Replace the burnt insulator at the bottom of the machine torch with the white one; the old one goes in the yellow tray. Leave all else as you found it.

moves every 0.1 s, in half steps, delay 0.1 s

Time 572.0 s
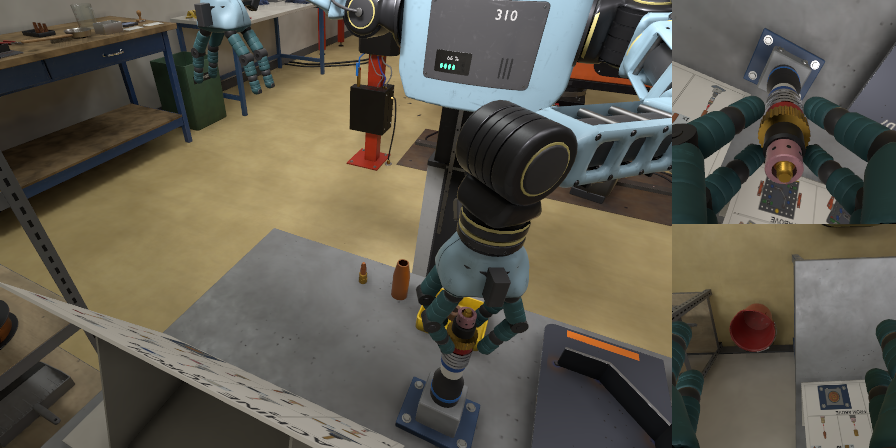C536 R454552427500600500588500452112t519434631i519566631m481566631r481434631e460510502 L536591318501600500600499502023t519520631i519480631m481479632r481520632e604540354

L503500502
hold
hold
Lt500495500i500506500m500506500r500494500
hold
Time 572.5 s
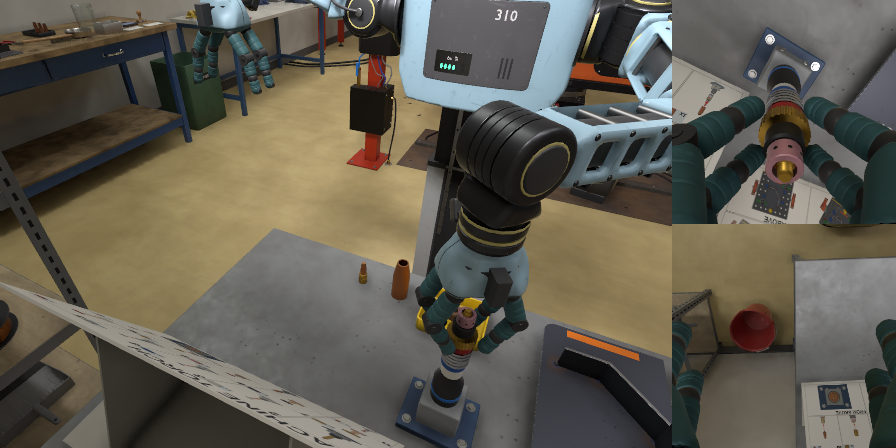C536 R454552427500600500588500452112t519434631i519566631m481566631r481434631e460510502 L536591318501600500600499503023t519520631i519480631m481480632r481520632e604541354

L504498501500502500500t500495500i500506500m500506500r500494500
L503498502500504500500t500495500i500506500m500506500r500494500
L503498502499510502500t500499500i500501500m500506500r500496500
L503498502499524502500t500497499i500506498m500506498r500494498
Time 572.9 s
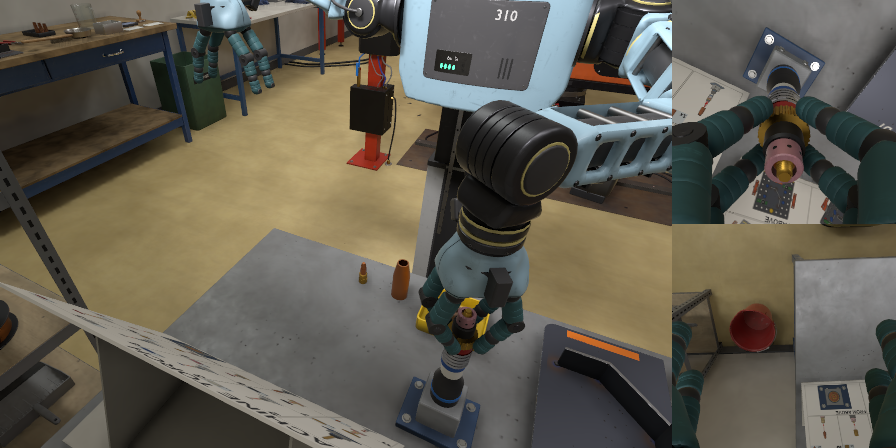C536 R454552427500600500588500452112t519434631i519566631m481566631r481434631e460510502 L536591318501600500600499502012t519514632i519486632m481485632r481515632e604541354

L504498501502564501500t500493496i500513494m500512494r500487494
L503498502500606500500t500491496i500516493m500514493r500484493
L503498502500638500500
L503498502500652500500t500492497i500516493m500514494r500484493
